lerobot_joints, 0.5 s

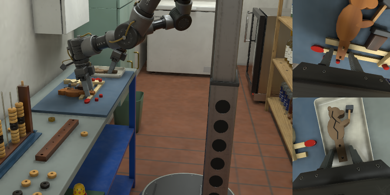R joints 3 23 -28 93 -24 -63 54, 454 -240 41, 38 1 -93, 3 -100 0, 48. L joints 25 -8 -10 52 -45 -90 59, 468 87 34, -21 -1 -98, 2 -100 0, 48. Torso joints 945. Base. Camera -49 1615 606, 16 -92 -35, -98 -17 1
{"right_j1.pos": 3.4, "right_j2.pos": 23.0, "right_j3.pos": -28.3, "right_j4.pos": 93.2, "right_j5.pos": -23.8, "right_j6.pos": -63.1, "right_j7.pos": 54.3, "right_grip.pos": 43, "left_j1.pos": 24.9, "left_j2.pos": -7.7, "left_j3.pos": -9.8, "left_j4.pos": 52.5, "left_j5.pos": -45.4, "left_j6.pos": -89.8, "left_j7.pos": 59.2, "left_grip.pos": 43, "t1.pos": 945.4, "forward.pos": 0.0, "left.pos": 0.0, "turn_left.pos": 0.0}

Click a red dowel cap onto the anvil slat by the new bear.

{"right_j1.pos": 2.7, "right_j2.pos": 22.3, "right_j3.pos": -25.3, "right_j4.pos": 95.9, "right_j5.pos": -27.6, "right_j6.pos": -65.6, "right_j7.pos": 55.4, "right_grip.pos": 43, "left_j1.pos": 24.0, "left_j2.pos": -9.1, "left_j3.pos": -6.1, "left_j4.pos": 56.4, "left_j5.pos": -48.9, "left_j6.pos": -94.5, "left_j7.pos": 60.3, "left_grip.pos": 43, "t1.pos": 945.3, "forward.pos": 0.1, "left.pos": 0.0, "turn_left.pos": 0.0}
